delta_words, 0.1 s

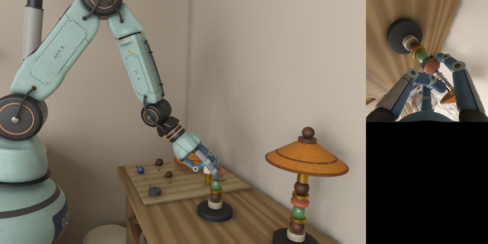R 97 312 822, 69 72 -10, 71 -70 -11, 44, tips 0 28 102, 28 15 153, -28 14 152. Base. Camera 1265, 1 19 98, 100 -3 0

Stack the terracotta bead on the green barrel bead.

R left 1 down 9 tipaway 0 close 15t500500500i494499499m506499499 B500500500
